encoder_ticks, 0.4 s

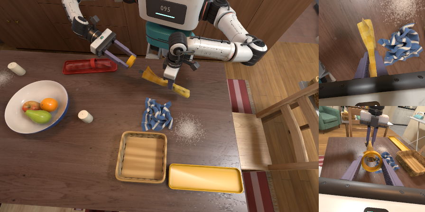R joints 86 69 -84 117 141 -44 -59, 424 -80 204, 11 91 -40, 99 -10 3, 59. L joints 96 36 -82 104 98 -100 158, 432 139 127, -1 0 -100, 100 -2 -1, 18. Torso joints 232. Base. Camera 845 215 754, -41 -13 -90, -34 94 2
3028,2832,1097,3376,3649,1550,1374,59,3144,2458,1118,3232,3168,906,3845,18,232,0,0,2048

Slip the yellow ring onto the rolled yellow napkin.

3165,2812,1001,3485,3344,1652,1734,54,3143,2451,1117,3189,3158,903,3808,12,233,0,0,2048
